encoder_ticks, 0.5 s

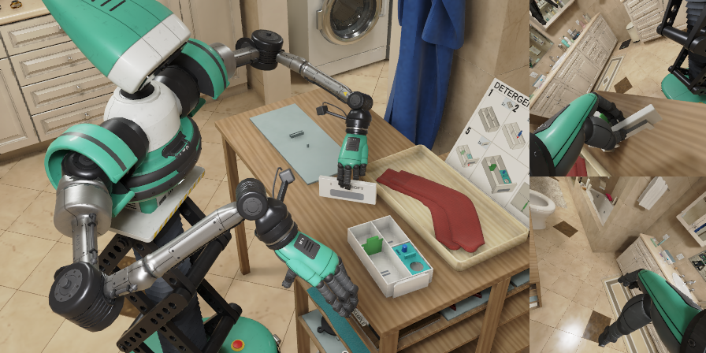R joints 75 59 -49 103 -116 88 -145, 535 -278 389, 0 0 -100, 100 0 0, 96, tips 15 -12 123, 21 106 124, 4 106 125, -13 107 122, -28 104 102. L joints 43 76 -54 99 -66 65 105, 405 309 145, 1 0 -100, -12 99 0, 8, tips 15 -34 125, 24 -57 126, 6 -58 125, -10 -43 56, -22 -42 51. Torso joints 344. Base. Camera 774 -922 1196, -35 70 -62, 91 40 -7
2899,2717,1494,3222,726,3048,399,96,15,-12,123,21,106,124,4,106,125,-13,107,122,-28,104,102,2538,2914,1428,3172,1295,2788,3246,8,15,-34,125,24,-57,126,6,-58,125,-10,-43,56,-22,-42,51,344,0,0,2048

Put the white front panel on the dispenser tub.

2899,2718,1494,3222,727,3048,398,96,15,-12,123,21,106,124,4,106,125,-13,107,122,-28,104,102,2666,2698,1370,3051,1135,2751,3478,0,18,-55,117,22,-45,121,5,-50,121,-11,-43,56,-21,-41,51,344,0,0,2048
